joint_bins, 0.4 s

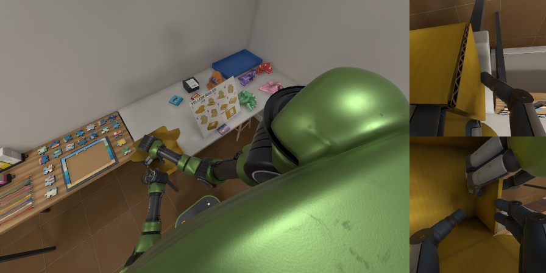R joints -27 16 76 -13 -96 -67, 516 39 75, 1 45 -89, -6 89 45, 43, tips 0 -28 145, 12 34 147, -12 32 147. L joints -32 -6 88 -48 -73 -50, 489 76 25, 50 -17 -85, 25 97 -4, 4, tips 0 11 145, 12 -13 146, -12 -8 143. Torso joints 716. Base. Camera 81 -40 926, 41 -30 -86, -59 -80 0

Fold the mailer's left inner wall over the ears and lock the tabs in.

128 128 128 128 128 128 47 128 128 128 128 124 127 128 125 128 128 128 128 128 128 128 0 128 128 128 128 128 128 128 128 128 128 128 128 128
